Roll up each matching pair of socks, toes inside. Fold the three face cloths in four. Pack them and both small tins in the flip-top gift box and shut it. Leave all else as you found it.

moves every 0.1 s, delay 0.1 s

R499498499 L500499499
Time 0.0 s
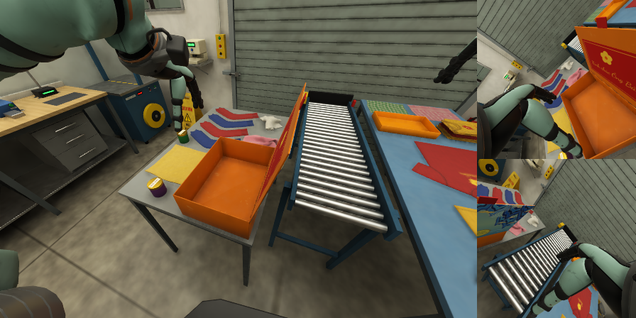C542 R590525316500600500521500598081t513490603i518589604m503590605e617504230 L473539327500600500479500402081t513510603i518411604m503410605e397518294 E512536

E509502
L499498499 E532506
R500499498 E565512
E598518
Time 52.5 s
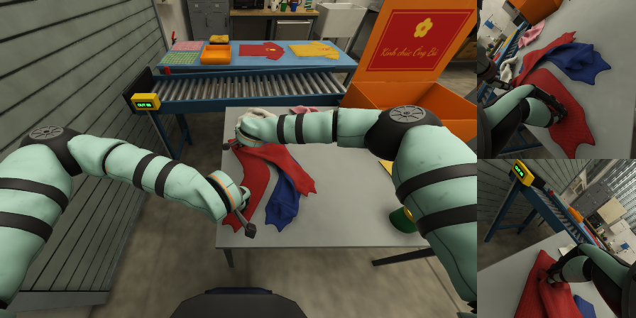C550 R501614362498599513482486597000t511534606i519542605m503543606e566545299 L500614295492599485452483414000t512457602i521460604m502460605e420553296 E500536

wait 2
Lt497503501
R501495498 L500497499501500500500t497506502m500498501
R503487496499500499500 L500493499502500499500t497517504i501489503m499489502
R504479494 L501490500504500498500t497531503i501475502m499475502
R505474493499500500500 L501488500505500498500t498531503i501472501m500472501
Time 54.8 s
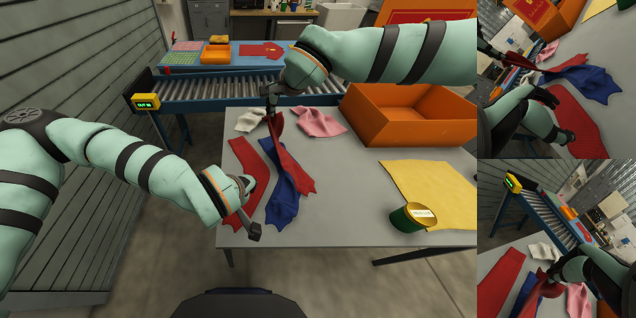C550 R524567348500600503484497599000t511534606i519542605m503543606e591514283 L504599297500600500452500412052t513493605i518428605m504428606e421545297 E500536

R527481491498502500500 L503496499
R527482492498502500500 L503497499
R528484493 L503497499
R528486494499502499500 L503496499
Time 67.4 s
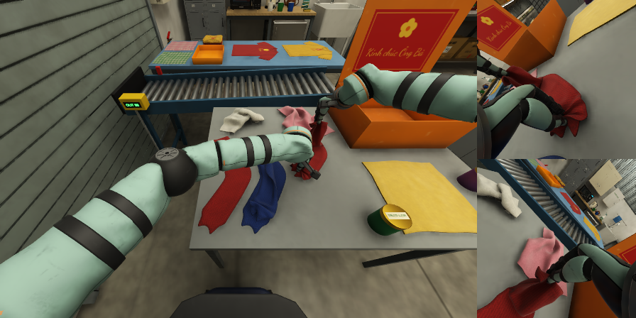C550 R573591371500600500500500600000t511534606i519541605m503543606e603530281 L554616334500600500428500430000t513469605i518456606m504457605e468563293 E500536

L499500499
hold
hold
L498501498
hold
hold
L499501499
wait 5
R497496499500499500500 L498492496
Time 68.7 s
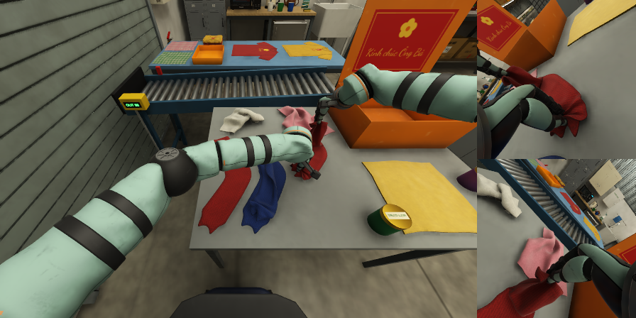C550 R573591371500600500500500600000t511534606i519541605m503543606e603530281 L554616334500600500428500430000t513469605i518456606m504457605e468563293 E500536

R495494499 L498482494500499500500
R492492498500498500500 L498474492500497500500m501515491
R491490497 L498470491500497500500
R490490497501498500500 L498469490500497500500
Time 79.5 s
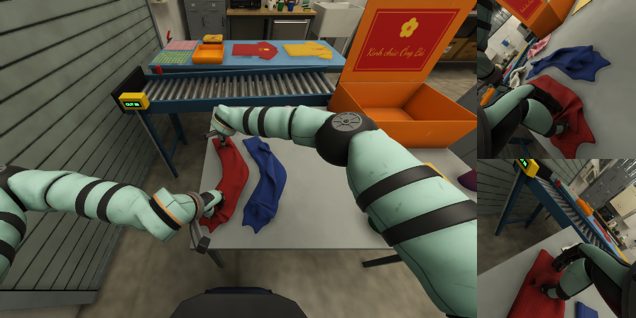C550 R484613365500600500483500598034t513516604i518563605m504563605e545547298 L483614295499600499447499415020t513475604i517446605m503439605e397563283 E500536

R502481498t500500501 L501484502494500503500t500508500i500492500m500498500
R501480498 L500483503494500504500t500514500i500486500m500492500
R503479498 L499483504495500504500t500515500i500486500m500490500
R507479496500501499500 L495482505495500503500
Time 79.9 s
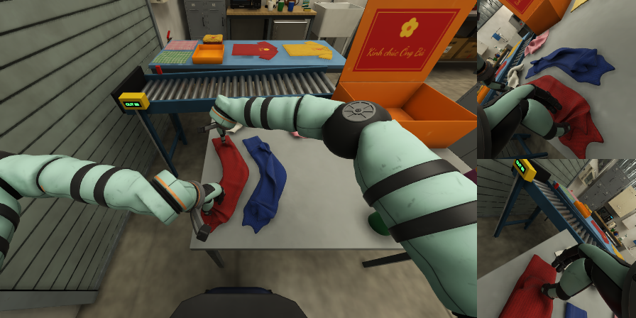C550 R484606365500600500483500598034t513516605i518563605m504563605e546542298 L482608296494599491447490416032t513482604i517439605m503437605e398555285 E500536

R512479494 L490481506495500503500
R521479490500502500500 L483479509495499503500
R529478488499504501500 L477477511495499503500
R535478486499505500500 L472476512495499503500
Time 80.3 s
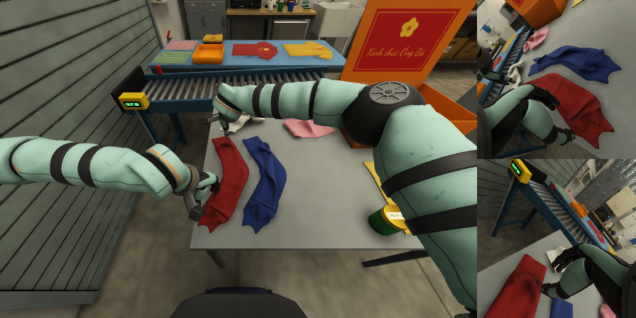C550 R488598364500600501484499599034t513516605i518563605m504563606e553534298 L478602298490598485448482417049t513492604i517430605m503430605e395547283 E500536

R539478484500505500500 L469476513496499504500
R541479483499505500500 L467476513496499504500
R541480483499505499500 L467477512496499503500
R539482484499505499500 L469479512496499503500
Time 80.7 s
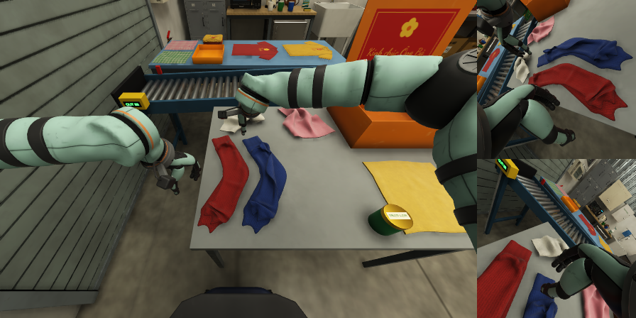C550 R505588357499600501492499600034t513516605i518563605m504563606e569524295 L463590305486596477450473418050t513492604i517430605m503429605e386538275 E500536

R535484486499505500500 L472481511497499503500
R529487489499504500500 L477484508497499502500
R521490491499503499500 L484488506
R512494495 L491493503499500501500
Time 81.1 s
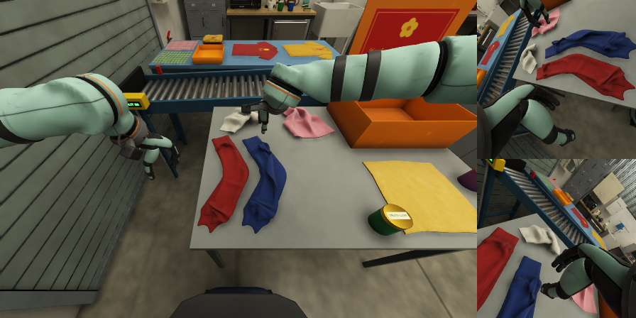C550 R520582351500600501498499600034t513516605i518563605m504563606e583518289 L451583310484594472452467418050t513492604i517430605m503429605e381533268 E500536

R505497498
hold
hold
R499501488501503500500t500497500i500502501m500502500
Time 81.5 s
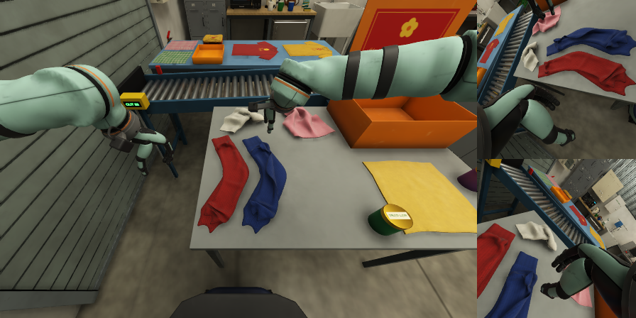C550 R523581350500600500500500600034t513516605i518563605m504563606e585516288 L448581310483594470453466419050t513492604i517430605m503429605e381533266 E500536

R497504476501507500500t500493500i500506501m500506500
R496505468501509500500i500506500
R495507462501510500500
R494508458501511500500
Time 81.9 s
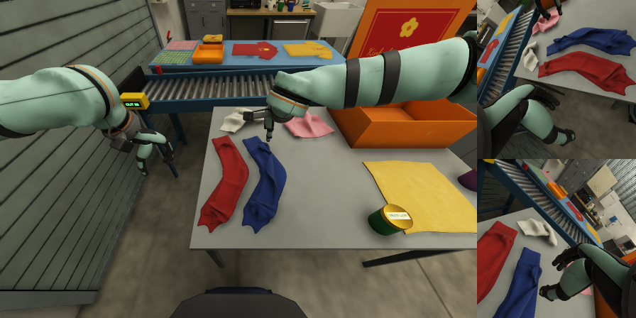C550 R522582342500600502509498600044t513511605i518568606m504567606e585514287 L448581310483594471453466419050t513492604i517430605m503429605e381533266 E500536

R494509456501512499500
R494510454501513499500
R494510453501513499500
R494510454501512499500
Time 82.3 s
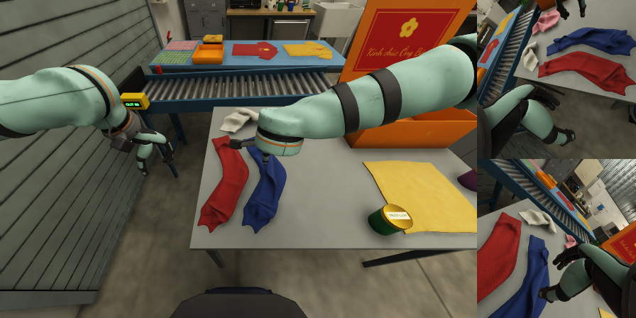C550 R519587323501600504526496596047t513510605i518569605m504569606e579511287 L448581311483594471453466419050t513492604i517430605m503429605e381533267 E500536

R494511456501512499500
R494512460501511499500
R494513465501508499500
R494513472501506499500
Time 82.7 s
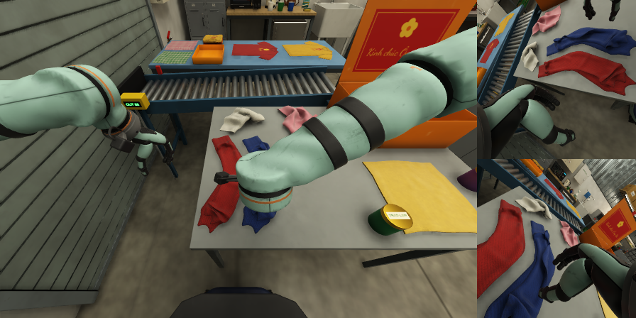C550 R517591306503600506541493591047t513510605i518569605m504569606e567510290 L448581311483594471453466419050t513492604i517430605m503429605e381533267 E500536

R495513478501504499500
R496515483502502499500
R496517488502501499500e480516507
R496519490503500499500e480518506
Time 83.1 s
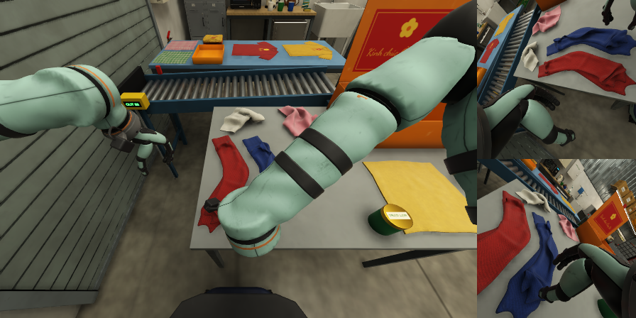C550 R514599295505599509548490587047t513510605i518569605m504569606e555514292 L448581311483594471453466419050t513492604i517430605m503429605e381533267 E500536

R497520492503500498500
R498518494502500498500e479511501
R498515495502500499500e481506499
R500511497
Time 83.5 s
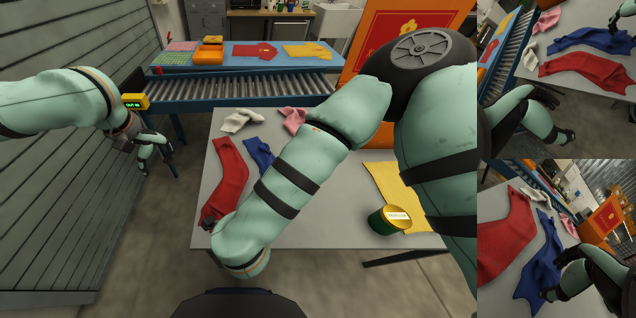C550 R513608292508599513548485586047t513510605i518569605m504569606e545521294 L448582311483594471453466419050t513492604i517430605m503429605e381533267 E500536

R501509498
R501507499
R501505500
R501504500
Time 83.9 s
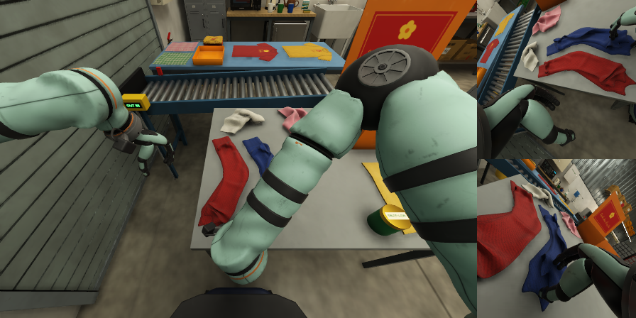C550 R512613291508599514548484586047t513510605i518569605m504569606e541524294 L448582311483594471453466419050t513492604i517430605m503429605e381533267 E500536

R501503499
hold
hold
hold
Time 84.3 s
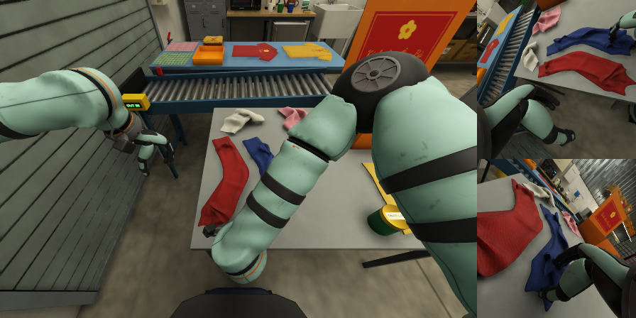C550 R512615292508599514548484586047t513510605i518569605m504569606e541525294 L448582311483594471453466419050t513492604i517430605m503429605e381533267 E500536

R501500500498500501500
R502501501496500503500
R503501502495500503500
R503501502495499503500t500499499
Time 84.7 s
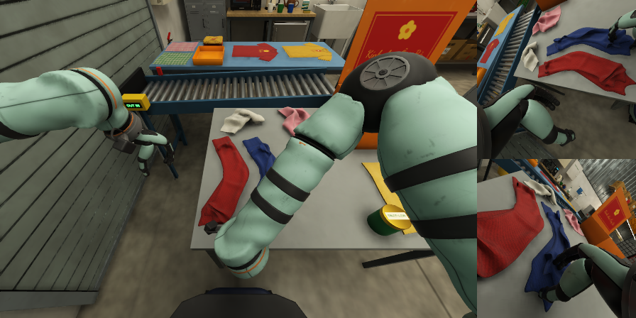C550 R513616292505599510549489587047t513510605i518569605m504569606e544526295 L448582311483594471453466419050t513492604i517430605m503429605e381533267 E500536

hold
hold
Rm500501500
hold
